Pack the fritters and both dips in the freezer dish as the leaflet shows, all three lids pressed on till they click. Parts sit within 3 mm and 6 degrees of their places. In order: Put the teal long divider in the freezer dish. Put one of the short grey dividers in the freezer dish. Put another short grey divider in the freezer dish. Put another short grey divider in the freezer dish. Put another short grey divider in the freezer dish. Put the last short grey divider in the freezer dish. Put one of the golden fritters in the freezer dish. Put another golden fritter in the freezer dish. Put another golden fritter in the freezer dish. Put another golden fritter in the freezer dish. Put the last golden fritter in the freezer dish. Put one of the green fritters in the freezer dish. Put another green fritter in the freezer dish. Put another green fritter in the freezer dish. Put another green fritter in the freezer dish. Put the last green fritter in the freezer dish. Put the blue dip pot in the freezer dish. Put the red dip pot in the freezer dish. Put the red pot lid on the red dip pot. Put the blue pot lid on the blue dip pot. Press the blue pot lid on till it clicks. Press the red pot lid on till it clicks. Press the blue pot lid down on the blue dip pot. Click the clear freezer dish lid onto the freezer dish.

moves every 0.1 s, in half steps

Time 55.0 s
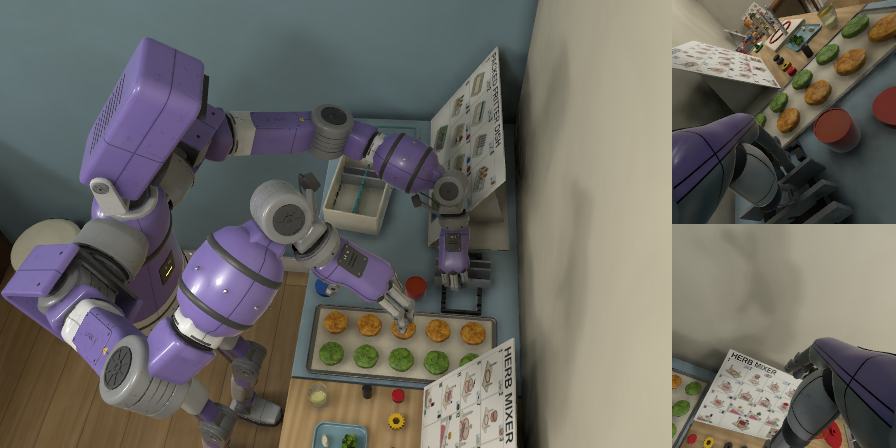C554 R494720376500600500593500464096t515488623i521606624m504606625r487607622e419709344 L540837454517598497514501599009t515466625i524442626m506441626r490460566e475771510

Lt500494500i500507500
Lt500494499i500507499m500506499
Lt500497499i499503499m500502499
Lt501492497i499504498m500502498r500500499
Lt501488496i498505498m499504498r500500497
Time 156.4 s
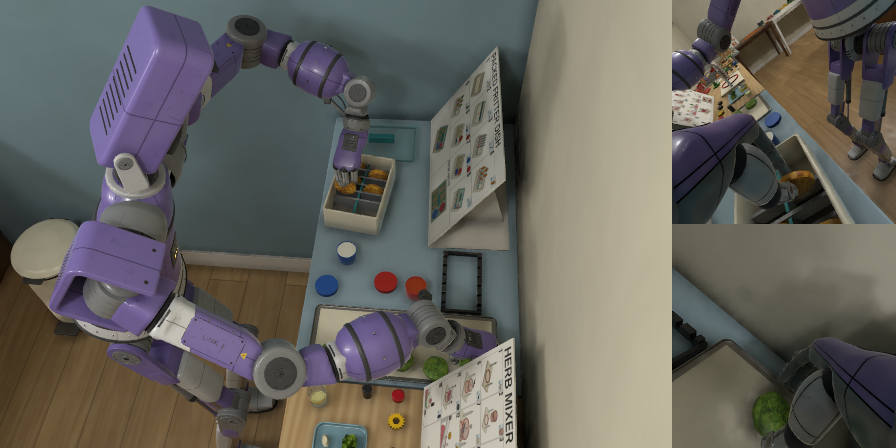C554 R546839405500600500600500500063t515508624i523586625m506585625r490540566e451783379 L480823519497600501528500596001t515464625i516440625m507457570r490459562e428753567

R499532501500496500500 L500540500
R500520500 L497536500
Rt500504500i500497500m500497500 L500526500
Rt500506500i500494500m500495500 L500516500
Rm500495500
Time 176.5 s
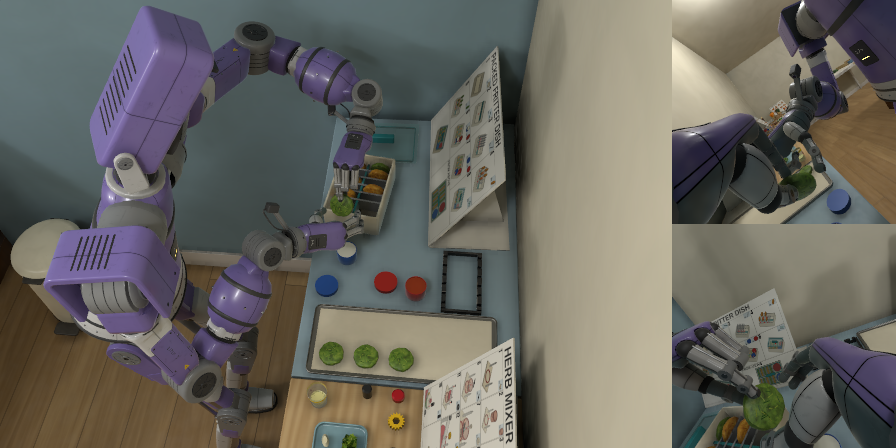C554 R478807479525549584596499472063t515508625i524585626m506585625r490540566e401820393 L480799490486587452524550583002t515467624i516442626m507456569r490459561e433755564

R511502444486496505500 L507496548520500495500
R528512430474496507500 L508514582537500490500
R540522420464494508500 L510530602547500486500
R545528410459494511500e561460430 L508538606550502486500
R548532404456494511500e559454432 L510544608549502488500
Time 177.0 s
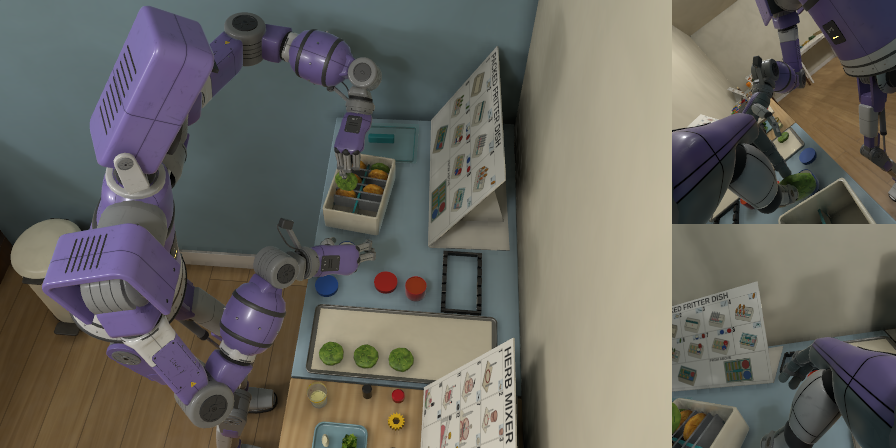C554 R484811460518569570597500476063t515508625i524585626m506585625r490540566e412814378 L482804511495598481527520594002t515467624i516442626m507456569r490459561e428751568

R548534407456494511500e549456441 L511544607540500490500t502496499i500503499
R548536407456494511500e543456449 L510542608526500493500
R548536407456494508500e539458453 L507538599510500496500
R546538408456494508500 L506524563
R546540408456494508500
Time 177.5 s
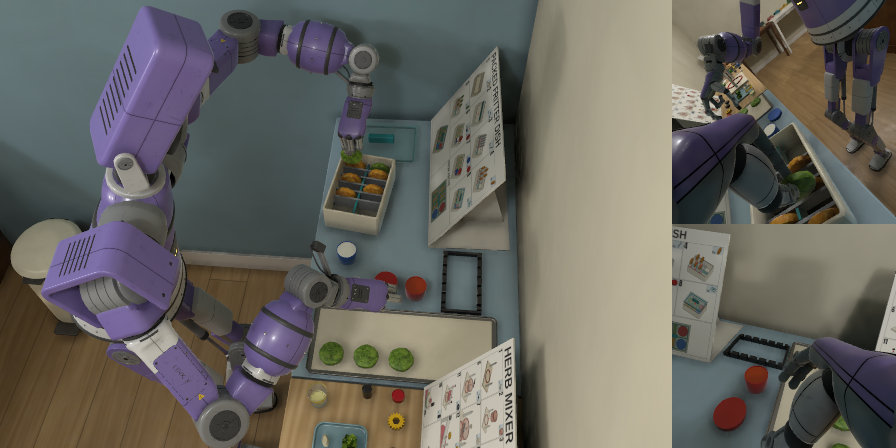C554 R496822435508592539598500482063t515508625i524585626m506585625r490540566e422803365 L485814536500600500528501596002t516467624i516442626m507456569r490459561e425751569

R546536408456494508500 L501498499
R546538408456494508500
R541536418460494507500 L500500500t499497499
R537532428464496506500
R520518457477498502500
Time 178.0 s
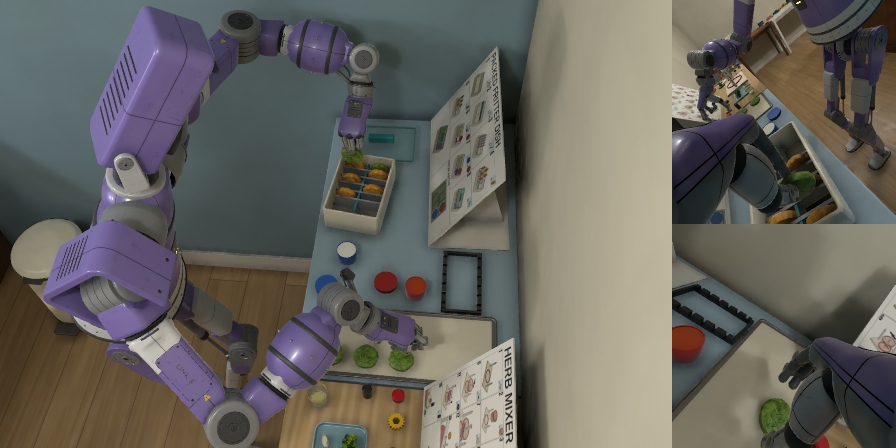C554 R506831412500600504599501487063t515508625i524585626m506585625r490540566e428796361 L485814537500600500528500596002t516467624i516442626m507456569r490459561e426751569

R508506482
hold
hold
hold
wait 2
R500500503
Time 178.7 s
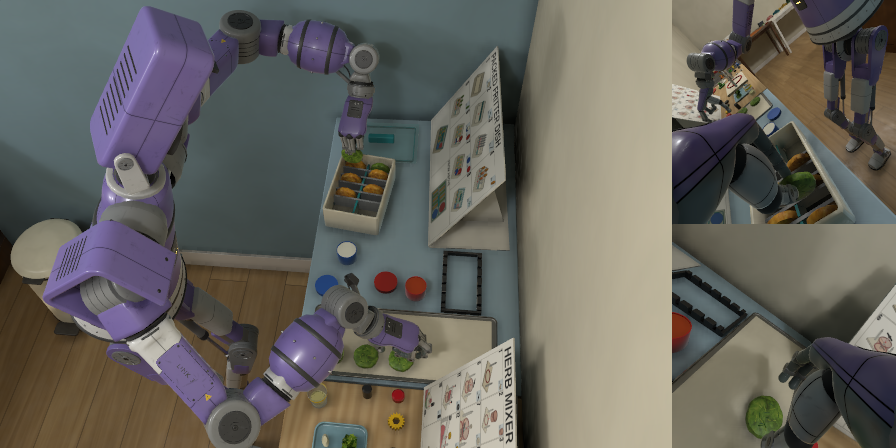C554 R507832409500600500599500487063t515508625i524585626m506585625r490540566e429795360 L485814536500600500528500596002t515467624i516442626m507456569r490459561e426751569

hold
hold
hold
R503524500 L502518496501500501500
R506546500500502500500e494508505 L502536493503498503500
R503554500 L500546494504498502500
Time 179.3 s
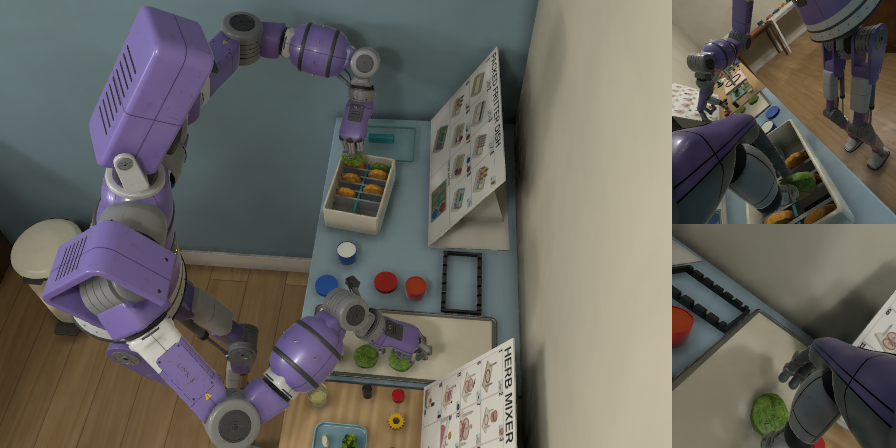C554 R508837410499600500599501486063t515508625i524585626m506585625r490540566e428796361 L485817536499600501528500596002t515467624i516442626m507456569r490459561e427752568

R503542500 L500546497
R499528501 L500544500
Rt500502500i500498500m500497500 L500538500e510506493
Rt500504500i500496500m500495500 L500528500500500500500
Rt500504500i500496500 L500520500
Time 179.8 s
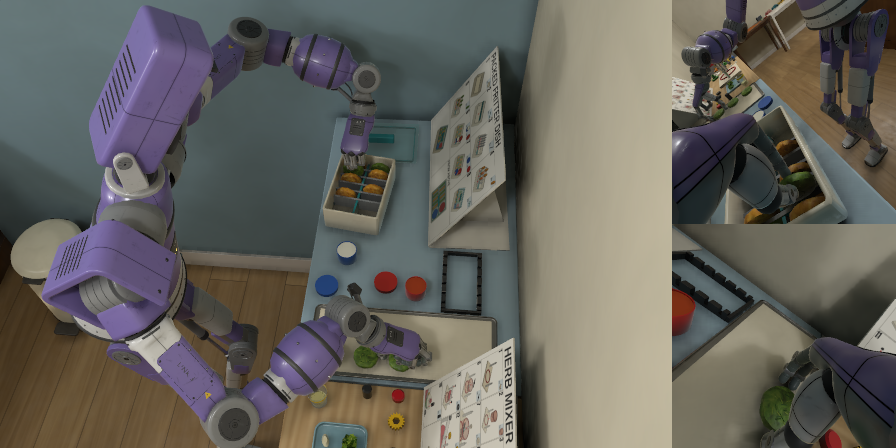C554 R508843410500600500599500486059t515509625i524583626m506582625r490540566e427797362 L485827535499600502527499596002t515467624i516442626m507456569r490459561e429754567

Rt500504500i500495500m500495500 L499514501
Rt500504500i500495500m500495500
Rt500504500i500495500m500495500 L500500500t500499500i500501500
Rt500499500i500495500m500501500 Lt500501500i500499500
Ri500494500 Lt500502500i500499500
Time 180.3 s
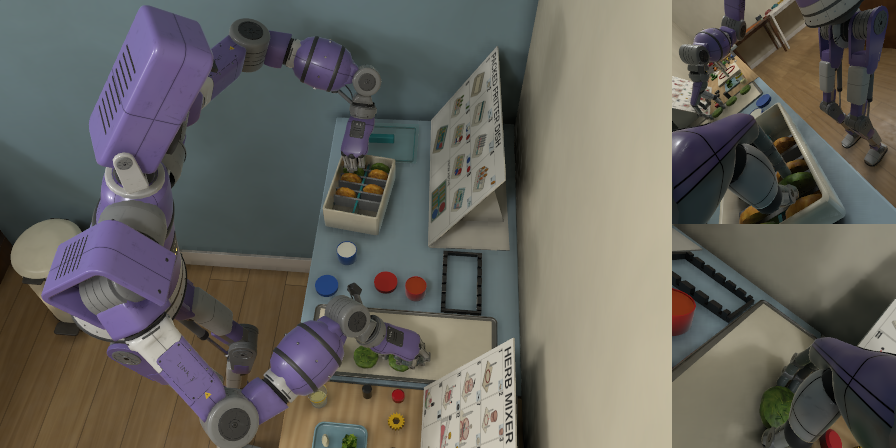C554 R508843410500600500599500486051t515512625i524577626m506578625r490540566e427798362 L485829536499600502527499596003t515467624i516441626m507456569r490459561e429755566

Rt500501500i500499500m500499500 Lt500502500i500498500
Rt500507499i500499499m500497499 Lt500502500
Rt501511499i499498499m500495499r500500497 Lt500501500i499496500m500500501r500500501
Rt501509499i499496499 Lt500499500m500500502r500501503
Ri499495500m500495500r500500497 Lt500499500m500501503r500501504
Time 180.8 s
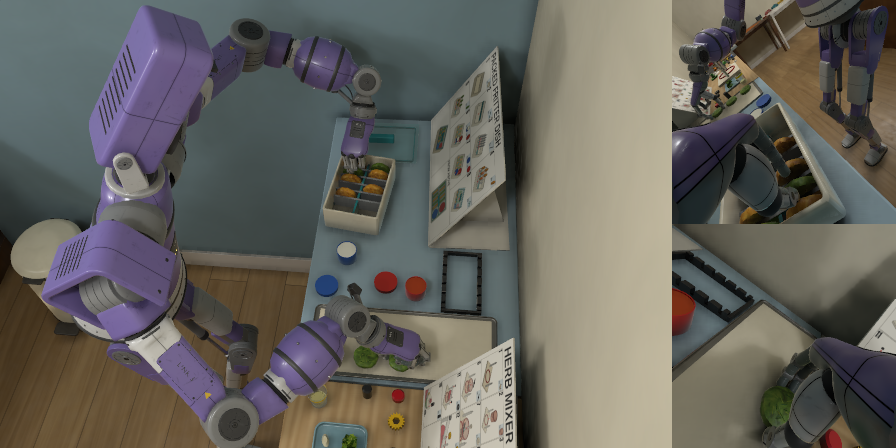C554 R508843410500600500599500486048t515514624i523576625m506577625r490540563e427798362 L485829536499600502527498596007t515469624i515438626m507456571r490459562e429755566

Rr500500497 Li500499500m500500502
R500496500 Lm500500502
R500480500i500496499m500496499r500500497
R497462506504502499500 L500498500
R487454531516502496500t500507500r500501498 L500486500
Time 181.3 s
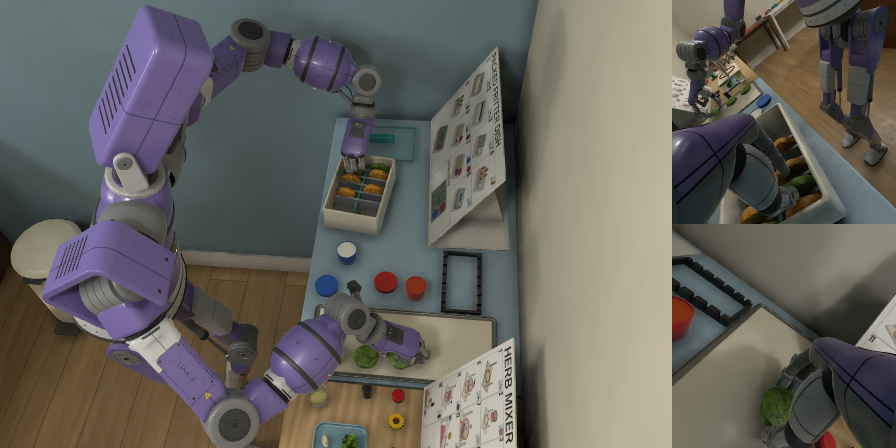C554 R508839410500600501599500486045t516515624i523574625m506576625r490540559e428797362 L485829536499600502527499596007t515469624i515437626m507457573r490460565e429755566

R472460558527504497500 L499472496499500501500t500503500i500497500
R463464581536504494500t499508499i500496500m500496499r500501498 L496452481494500503500t500506500i500494500r500500501
R457466592540506493500 L497440462487500504500
R454466597543506493500e475532520 L494440435477500505500m500500501
R454470597544506492500t501508499i500495499m500495499r500501499 L491452413470500506500
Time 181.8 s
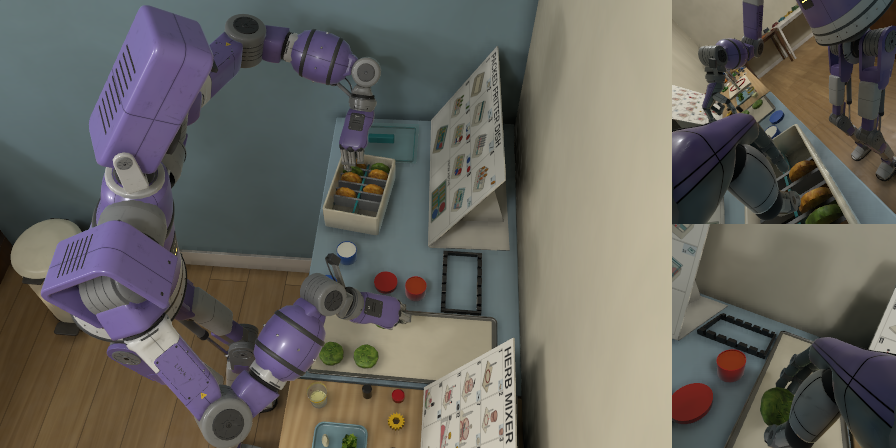C554 R499829432506595532598500481044t514516624i524573625m506575625r490541557e423803366 L484817527496600493527508596015t515474624i515432626m507457574r490460566e428753568

R457472595544504492500 L490462403467500509500
R454470597544504492500 L490462401466500510500e514504492
R454472597541506492500 L490466401466500510500
R454474597543506490500 L490466401466500507500
R455476599543506490500e447538560 L490468406469500507500
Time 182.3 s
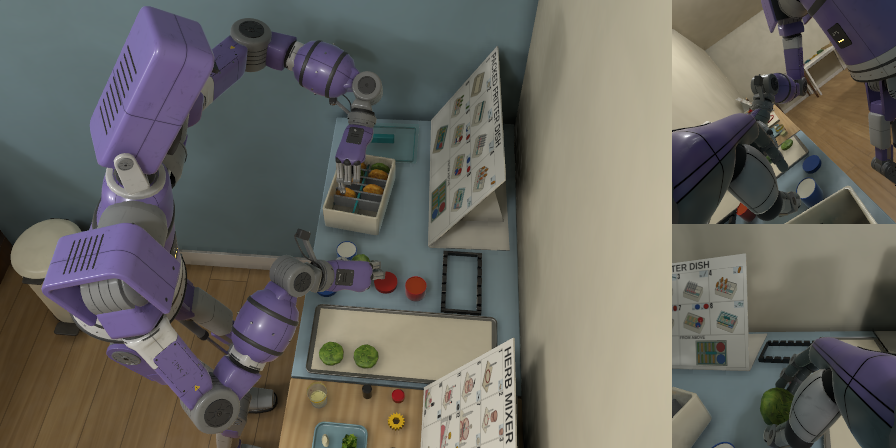C554 R488821456515578561597500477042t515516624i524572625m506574625r490542556e412814378 L482808503489594467526534590016t515475624i515431626m507457575r490460566e431755565

R455476596541506489500e444534563 L491472416471500507500
R457476595539506489500e439530567 L494482446480500505500
R463480581534504490500e442524561
R477486551521502494500
R491496517
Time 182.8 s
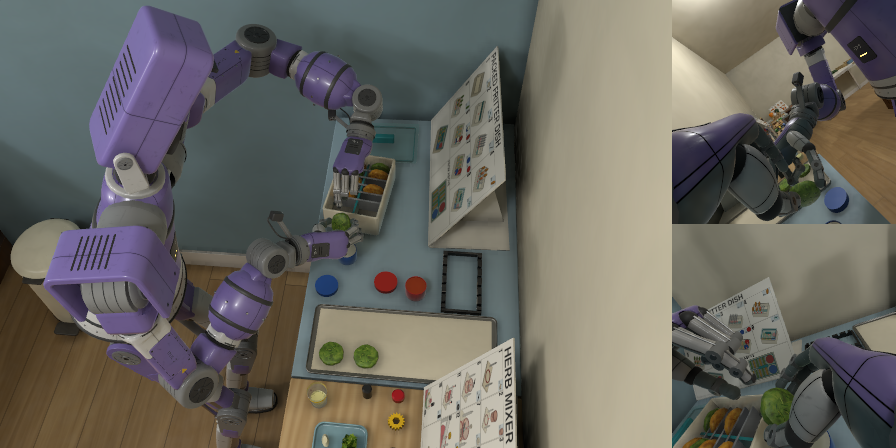C554 R478814480524551583596500472042t515516624i524572625m506574625r490542556e399820392 L480803489486587452524550583016t515475624i515431626m507457575r490460566e433757564

R500498500503500500500 L501500499
hold
R500502500
R499500501
R501488507499500499500
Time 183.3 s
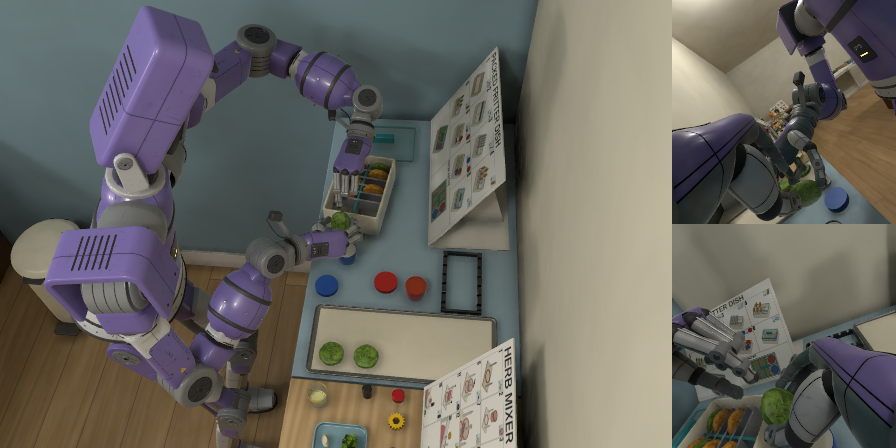C554 R478814480524550583596501472042t515516624i524572625m506574625r490542556e399820393 L480803489486587452524550583016t515475624i515431626m507457575r490460566e433757564

R502476514497500497500
R504470519
R504470519 Lt500497500i500503500
R502480511 Lt500495500i500506500
R501492504 Lt500495500
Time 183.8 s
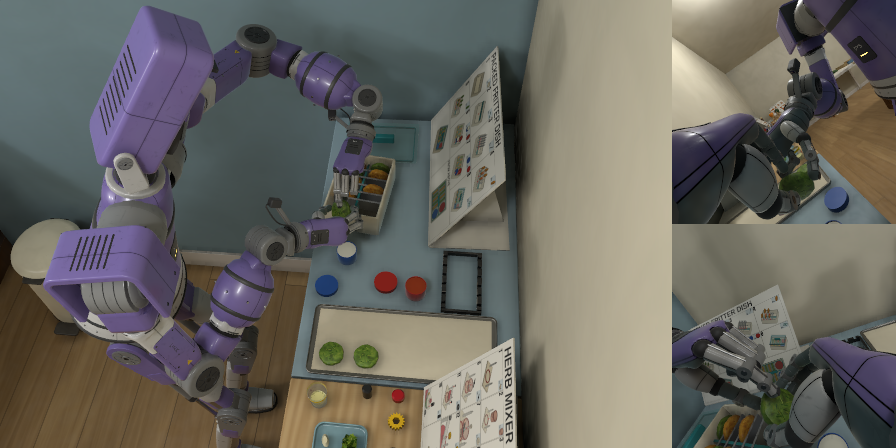C554 R479808484525550583596499472042t515516624i524572625m506574625r490542556e402820398 L480803489486587452524550583013t515473624i515433626m507457575r490460566e433757564

Lt500496500i500506500
Lt500497500i500506500
Lt500497500i501506500
Lt500496500i501505500
Lt500498500i500501499
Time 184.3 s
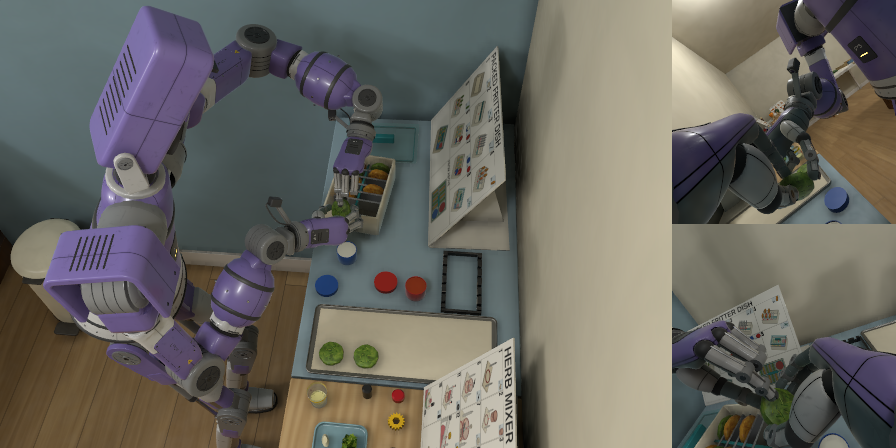C554 R479808484524550583596499472042t515516624i524572625m506574625r490542556e402820398 L480803489486587452524550583004t515467624i516441626m507457575r490460566e433757564

Lt500497499i501506498m500500499r500500499
Lm500500497r500500497
Lt500497499i501507499
Lt500496499m500500497r500500497
Lm500500498
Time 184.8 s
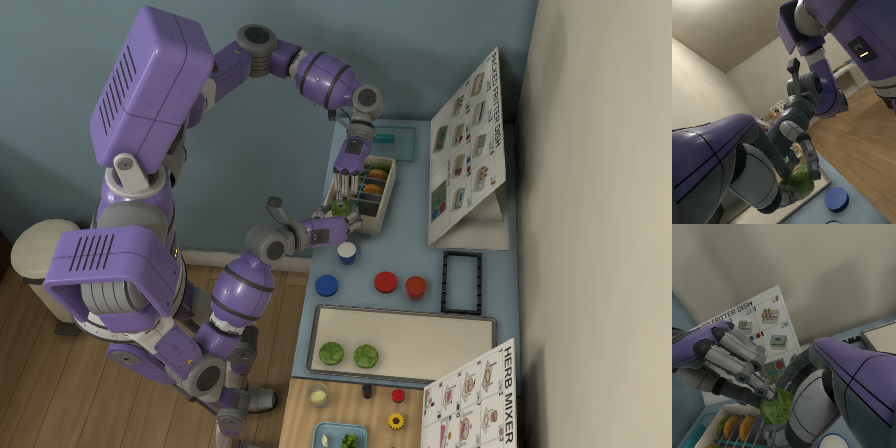C554 R479808484524550583596499472042t515516624i524572625m506574625r490542556e402820398 L480803489486587452524550583003t515467624i516442626m507456571r490460563e433757564

Lm500500498r500499499
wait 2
Rt501505500i499498500m500497500
Rt500502500i500499500m500499500
Rt500499500i500501500m500501500
Rt500499500i500501500m500501500
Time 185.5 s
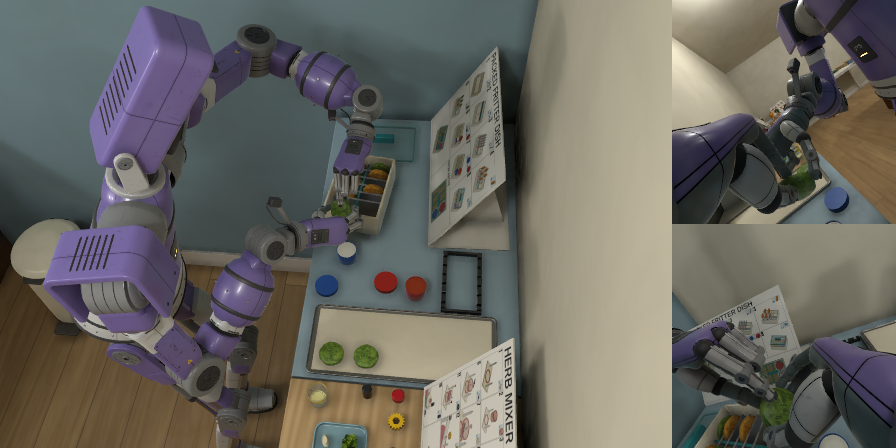C554 R479808484525550583596499472045t515514624i524573625m506575625r490542556e402820398 L480803489486587452524550583003t515467624i516443626m507456569r490459562e433757564

Rt500499500i500502500m500502500
Rt500499500i500502500m500502500
Rt500496500i500507500m500506500r500499502
Rt500492500i500510500m500509500r500499505
Rm500507500r500499505
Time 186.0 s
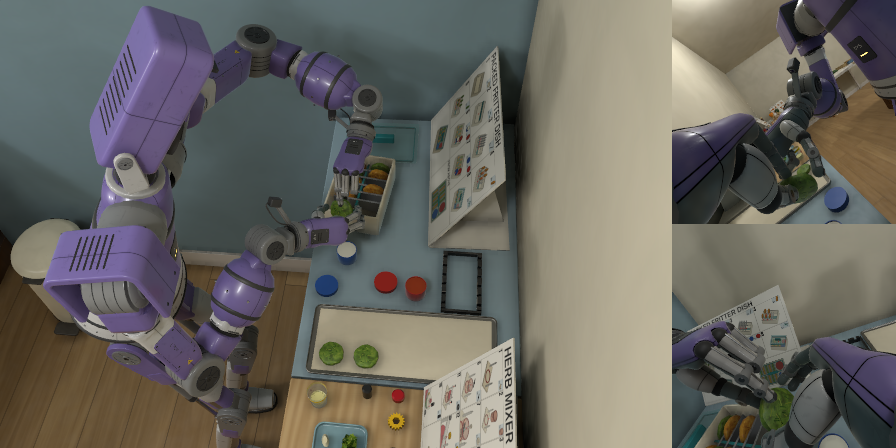C554 R479808484525550583596499472061t515508624i524583625m506584625r490541560e402820398 L480803489486587452524550583002t515467624i516443626m507457569r490459562e433757564

Rt500498500r500499506
Rt500501500r500499505
hold
Rt500501500r500500502
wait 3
R500500497 L500498500
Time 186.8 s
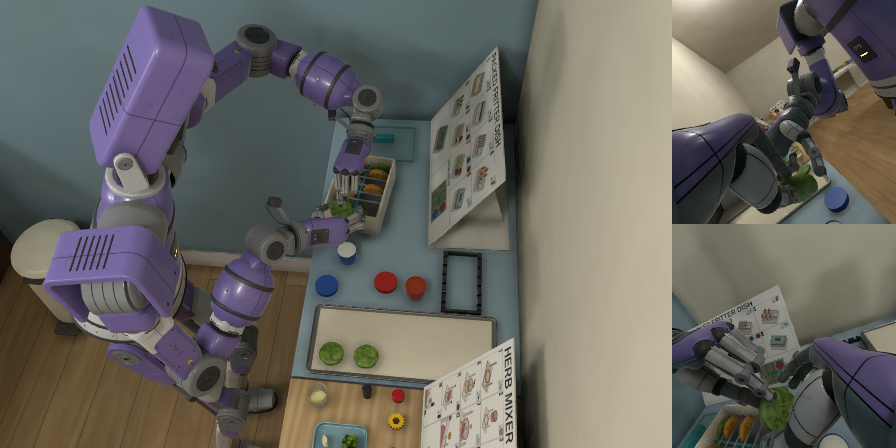C554 R479808484524550583596499472063t515508624i524585625m506585625r490540566e402820398 L480803489486587452524550583002t515467624i516443626m507457569r490459562e433757564

R496498487 L501490504t501496499i500503498r500500499
R493494474 L501480507
R490492466e497498465 L502474509
R492494459 L507474513504500499500
R501504442 L518490535517500495500
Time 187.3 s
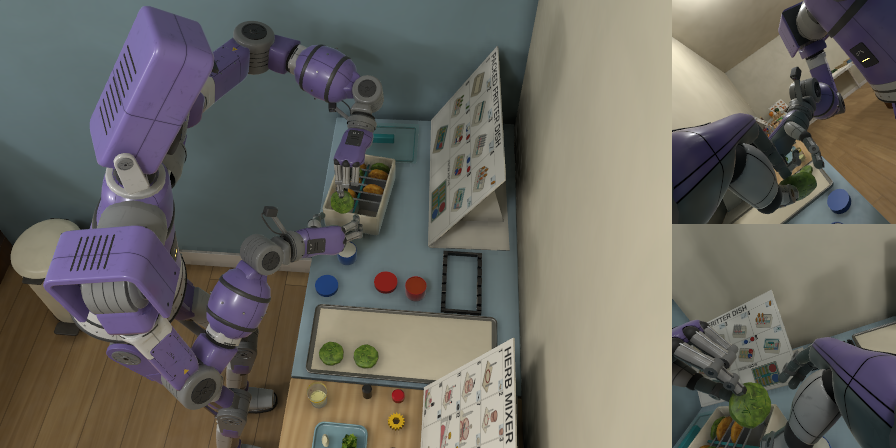C554 R477806476525550583596499472063t515508624i524585625m506585625r490540566e401820391 L481798491487588454525548584002t515467624i516443625m507456569r490459561e433755564

R510516428 L532510558533500491500
R515530413497500500500 L541528574546500488500e513476496
R518536404493498501500 L546538580552500485500e517476492
R519538403477496508500 L548544584552500485500
R521532407461494511500i500501500e542450415 L546544585543500488500
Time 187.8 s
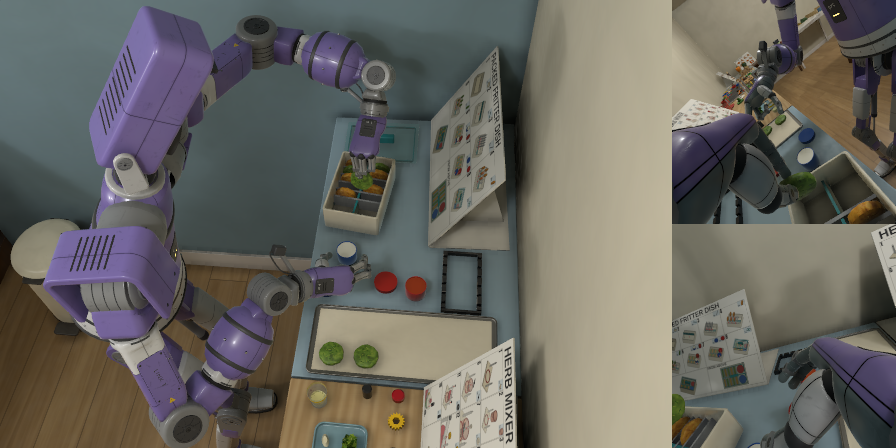C554 R481815453521560577597499474063t515508624i524585625m506585625r490540566e399814370 L492807513497600492528508596002t516467624i516443625m507456569r490459561e436751563

R520532413447494513500e558450430 L545548587529500493500
R520532416443492515500 L544542580
R520534419440492515500 L526526549
R519534417440492515500 L509510519
R517534419441492513500
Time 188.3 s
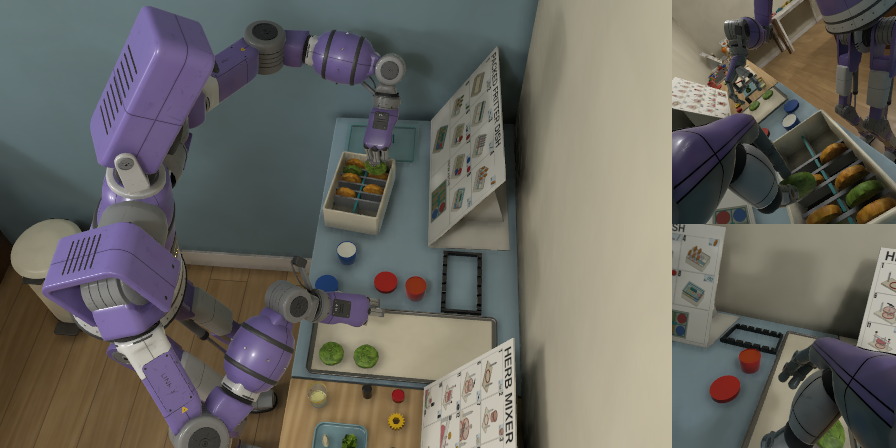C554 R486825429508592538598500481063t515508624i524586625m506585625r490540566e413802357 L499814526500600500528500596002t516467624i516443625m507456569r490459561e440752560

R519534420442492510500
R519534426444492511500
R515530431449492509500
R510518458469494504500
R503506486
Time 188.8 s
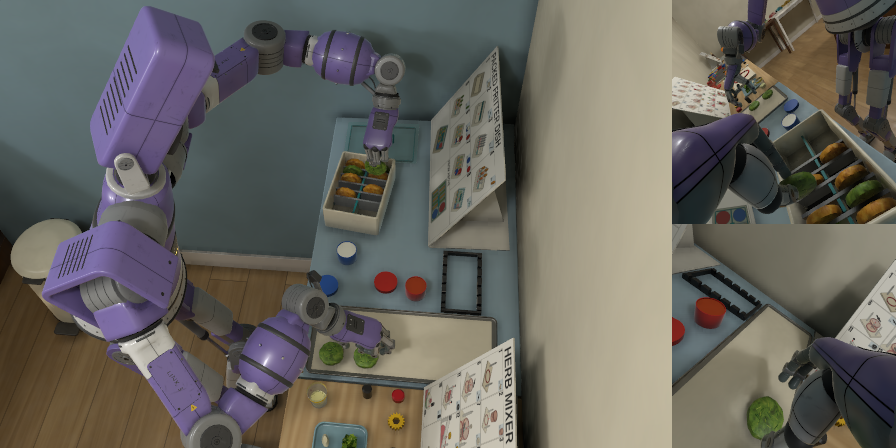C554 R489832412500600501599500487063t515508624i524586625m506585625r490540566e420796354 L499814526500600500528500596002t516467624i516443625m507456569r490459561e440752560

hold
hold
R501524501500512500500e501508510 L502518496503500500500
R503546503499522501500 L502536493504498502500
R501554501499518501500 L500546494504498502500
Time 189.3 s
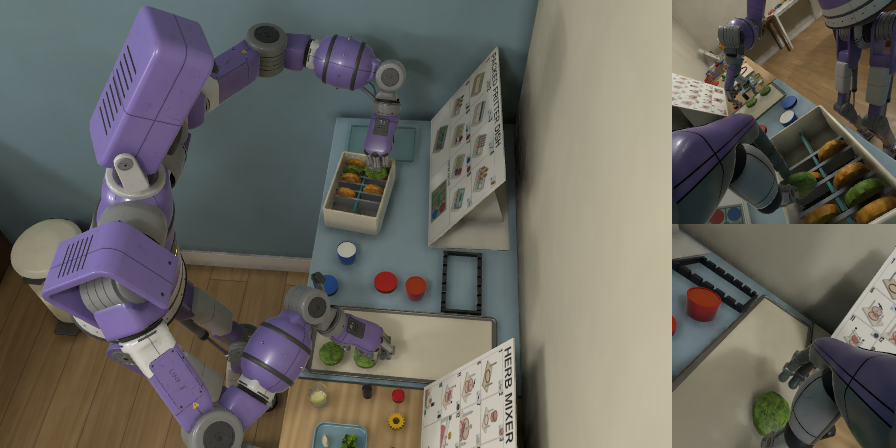C554 R489838412499600500598501478063t515508624i524586625m506585625r490540566e420798356 L500818525499600502527498596002t516467624i516443625m507456569r490459561e441754559

R503544500500508500500 L500544500
R500528500 L500540500
Rt500503500i500497500m500497500 L499536499
Rt500505500i500495500m500495500 L500528500
Rt500505500i500495500m500495500 L500524500
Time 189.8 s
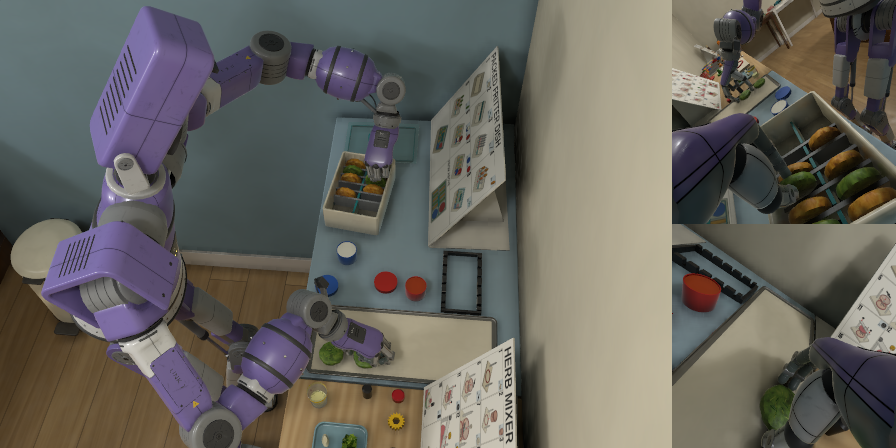C554 R489843412500600500597500477058t515510624i524583625m506583625r490540566e419800358 L499827525499600503527498596002t516467624i516443625m507456569r490459561e442758558

Rt500505500i500495500m500495500
Rt500504500i500495500m500495500 L500504500i500503499
Rt500499500i500495500m500498500 Lt500499500i500501500
Ri500495500m500501500 Lt500501500i500499500
Rt500502500i499500500m500499500 Lt500502500i500499500
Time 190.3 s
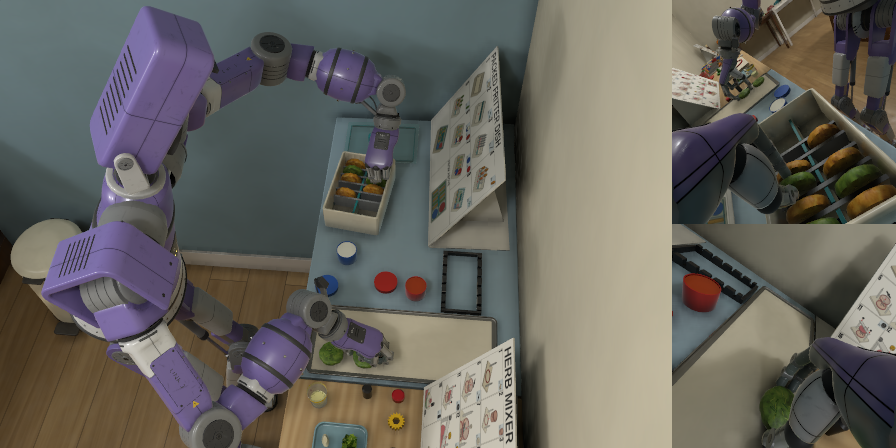C554 R489843412500600500597500477051t515511624i524576626m506579625r490540566e418800358 L500829525499600503527498596004t515468624i516442626m507456569r490459561e442758557

Rt501509499i499499499m500497499r500500498 Lt500502500i500498500
Rt501511499m500496499r500500497 Lt500502500
Ri500496499m500495499r500500497 Lt500501500i499496500m500500502r500500502
Ri500495500r500500497 Lt500499500r500501503
Rt500507499r500500497 Lt500499500m500500502r500501504
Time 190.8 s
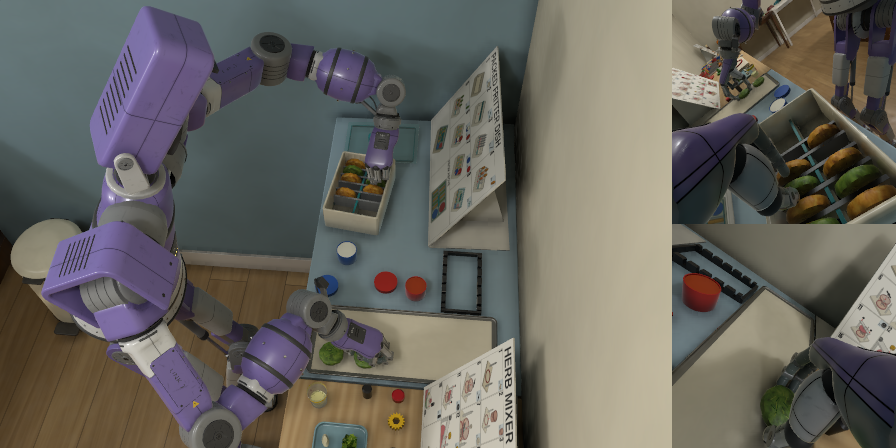C554 R489843412500600500597500477047t515515624i524576625m506578625r490540562e418800358 L500829525499600503527498596007t515469624i515438625m507456571r490459563e442758557

Rr500500497 Li500499500m499500502
R500496500 Lm499500502
R500480500r500501497 Lm500500502
R498460507504502499500 L500498500
R493452537517502495500 L499484499r500500501e500486503
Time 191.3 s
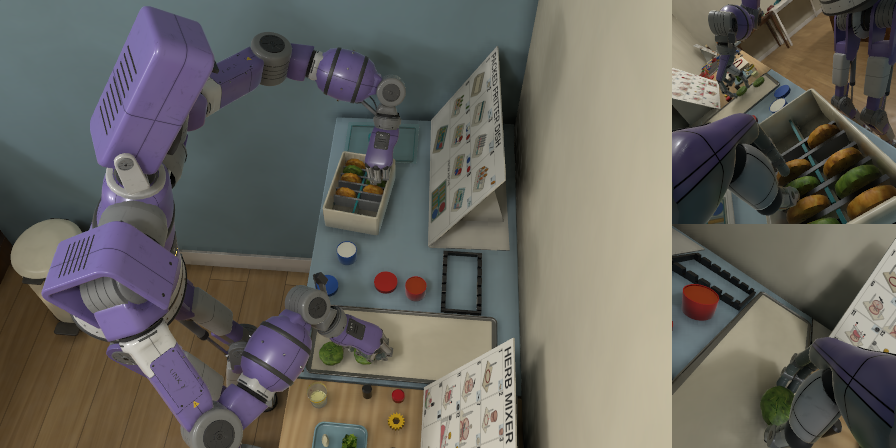C554 R489837414500600503597500476046t515516624i524575625m506577625r490541558e419800358 L499828525499600503527498596007t515469624i515438625m507457574r490460565e442758557

R487454572533502491500t500508500i500496500m500495500r500501499 L497466494499500501500t500503500i500497500
R482460593543500490500e492522524 L490444477491500502500t500506500i500494500
R479460604549502488500e487528531 L475434455480500505500t500505500
R479462610550502486500 L463434431469502507500
R480464608549502488500 L452448416460502510500
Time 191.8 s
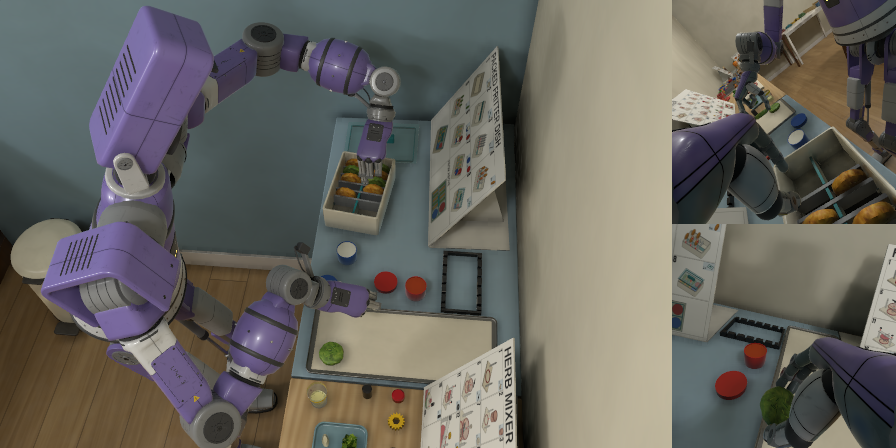C554 R485827440511591541597500474044t515517625i524574626m506576626r490542557e417806365 L493814513495599487528514595015t515474624i516432625m507456574r490460566e438754561

R479468607549502488500 L447458407457500512500
R479468607550502486500e468538554 L449458406457500512500e481508512
R477470611552502485500e462538559 L449458406457500512500e484508509
R480470608549502485500e461534566 L455464419463500510500e487510507
R480472605546502488500e456532570 L471480448476500506500
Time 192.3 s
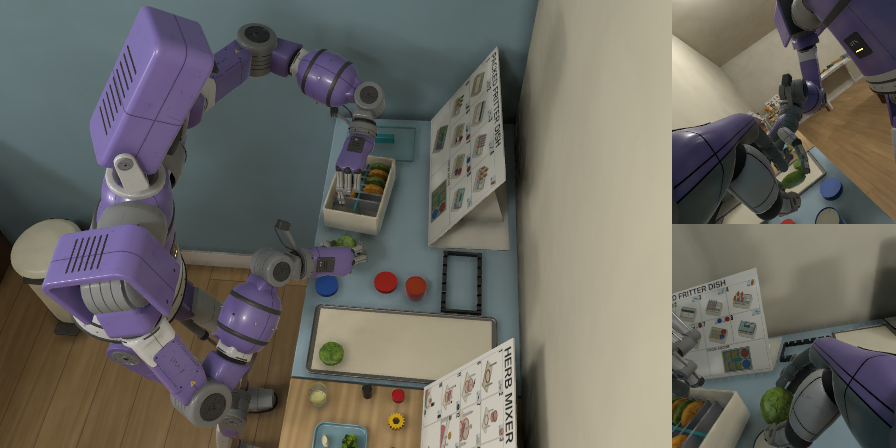C554 R480817470521563575596500473043t515517625i524574626m506576626r490542557e408816380 L480803490486588454525548584015t515475624i516432625m507456574r490460566e434756564

R482474593541502489500e458526566 L489492480489500502500
R489486556526502493500t500508499i500495499m500494499
R496494520
hold
hold
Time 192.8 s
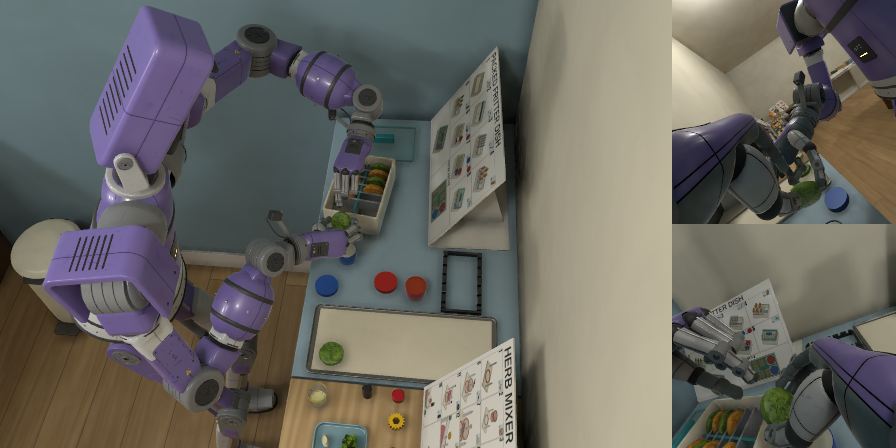C554 R478814480524550583596500472042t515517625i524573625m507575626r490542557e403819390 L480803489486587452524550583015t515475624i516432625m507456574r490460566e434757564

hold
hold
R501488507
R501474516499500499500
R503466521
R504468519 Lt500496500i500503500
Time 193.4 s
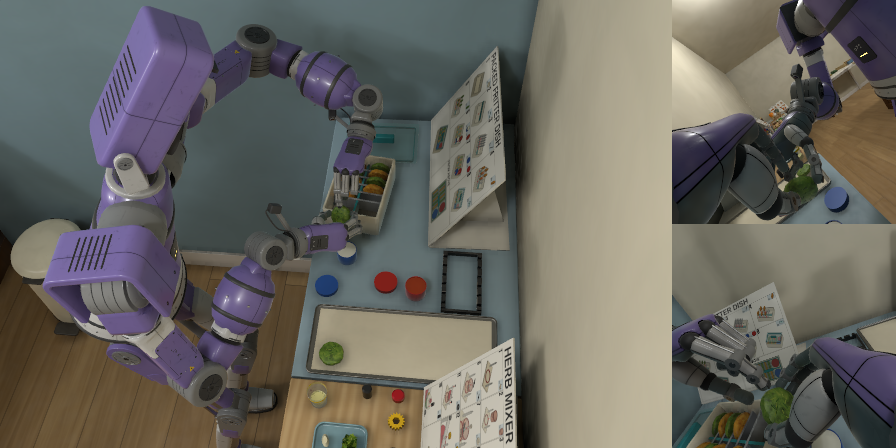C554 R478810483525550583596499472041t515517625i524572625m507574626r490542557e405819393 L480803489486587452524550583015t515475624i516432625m507456574r490460566e434757564

R504480510499500501500 Lt500494500i500505500
Li500505500
Lt500495500i500505500
Lt500496500i500505500
Lt500496500i500506500
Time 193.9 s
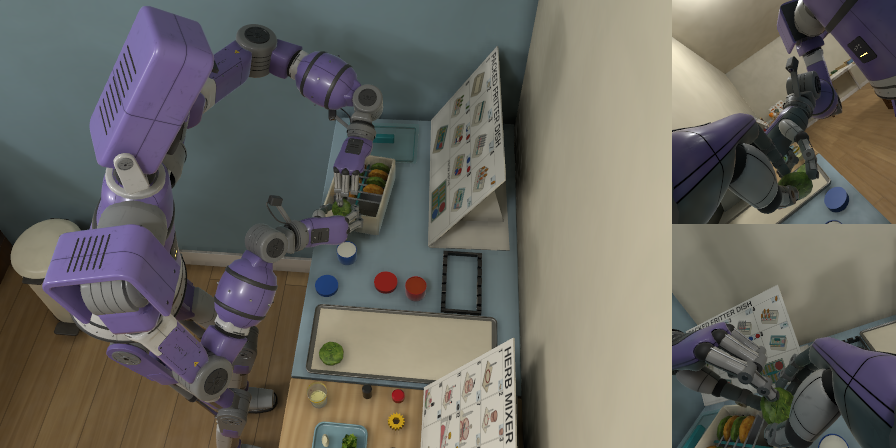C554 R479807484524551583596500472041t515517624i524572625m507574626r490542557e407819395 L480803489486587452524550583004t515467624i516439626m507456574r490460566e434757564

Lt500496500i501506500
Lt500498499i501503499
Lt500496498i501504498m500500498r500500498
Lm500500497r500500497
Lm500500497r500500497
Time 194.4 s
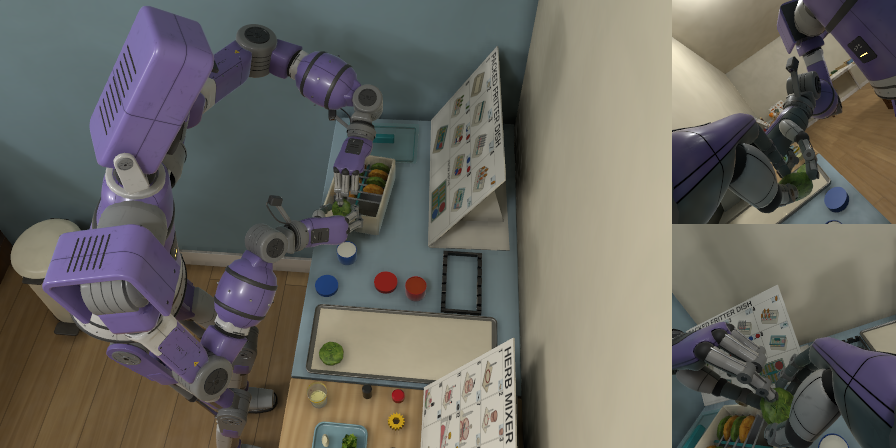C554 R479807484524551583596500472041t515517624i524572625m507574626r490542557e407819395 L480803489486587452524550583003t515466624i516440626m507456573r490460565e434757564

Lm500500497r500499498
hold
hold
Rt501507499i499498500m500497499
Rt500502500i500499500m500499500
Rt500499500i500501500m500501500
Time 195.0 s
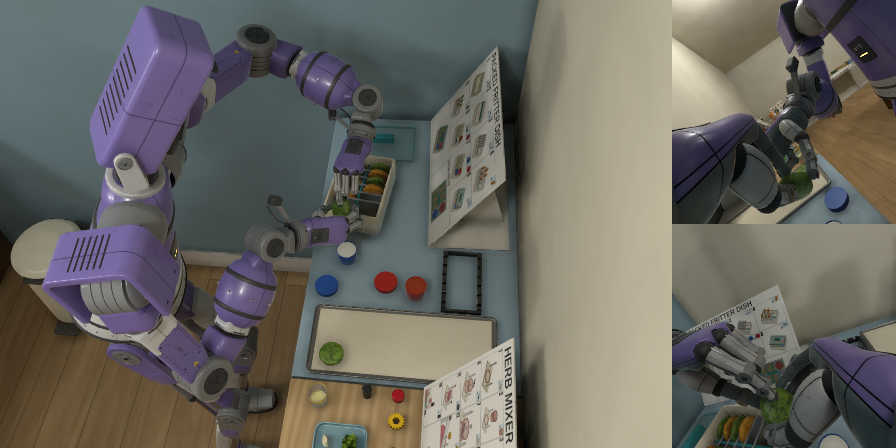C554 R479807484524551583596500472042t515517625i524573625m507575626r490542557e407819395 L480803489486587452524550583003t515466624i516440626m507456570r490459562e434757564

Rt500499500i500501500m500501500
Rt500498500i500502500m500502500
Rt500498500i500502500m500502500
Rt500495500i500507500m500506500r500499501
Rt500491500i500510500m500509500r500499505
Rt500494500r500499505
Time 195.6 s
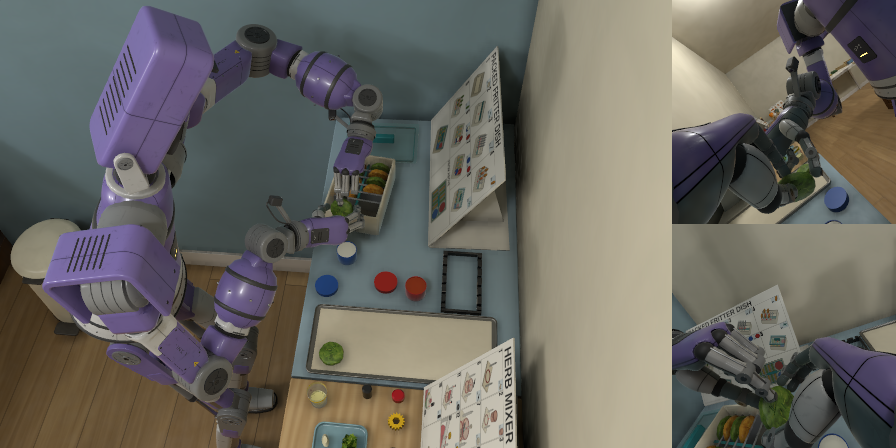C554 R479807484524551583596500472057t515510625i524581625m507582626r490541559e407819395 L480803489486587452524550583002t515465624i516441625m507456570r490459562e434757564

R499500501t500498500r500499506
Ri499502500r500499504
Rr500500503
Rr500500502
Lt501498500r500500499
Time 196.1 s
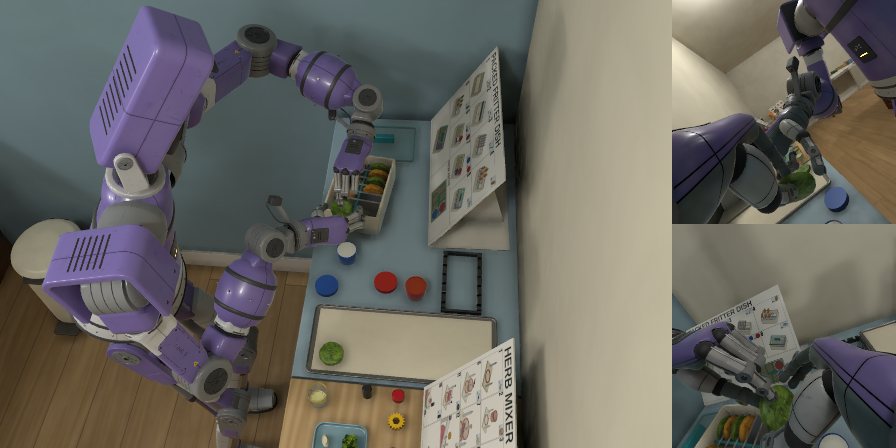C554 R479807484524551583596500472063t515508625i523586625m507586626r490540566e406819395 L480803489486587452524550583002t515465624i516441625m507456570r490459562e434757564

hold
hold
R500500497
R496498487 L500492503
R493494474 L501482504
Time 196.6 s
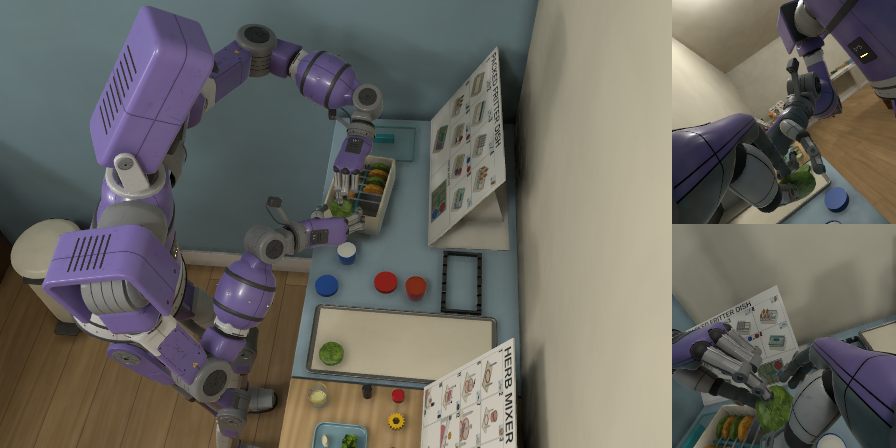C554 R478807482524551583596500472063t515508625i523586625m507586626r490540566e406819394 L480802489486587452524550583002t516466624i516441625m507456569r490459562e433757564

R492492464e499496463 L501474507
R492494459496498501500 L501474513501500499500
R492502450483496505500 L503488530510500496500
R492508442467494509500 L502504550520500495500
R494518432454494512500 L503524568529500493500
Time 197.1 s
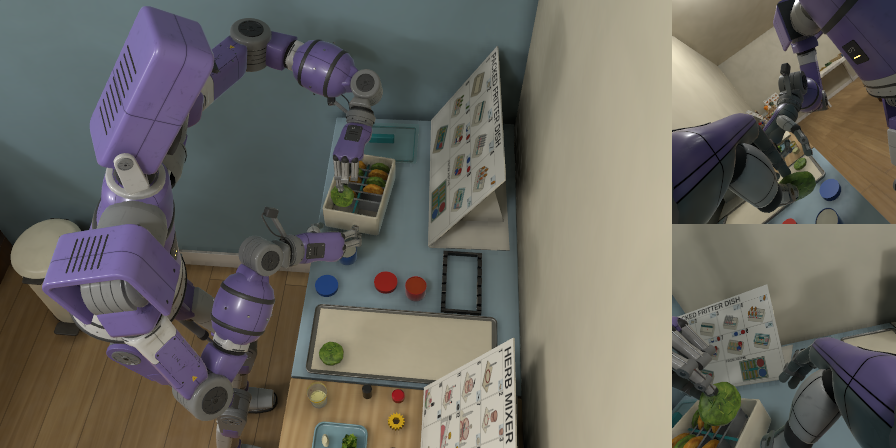C554 R476808469520564574597500475063t515508625i523586625m507586626r490540566e408817384 L481799497488591460525541587002t516466624i516441625m507456569r490459562e431754566

R495524423444492513500 L502538582537500490500
R495532418440490515500e553466457 L504546589540500487500
R493534419440490515500e551464461 L502546588540500487500
R492534420440492512500 L502546585539500489500
R492534423440492512500 L501540575536500492500
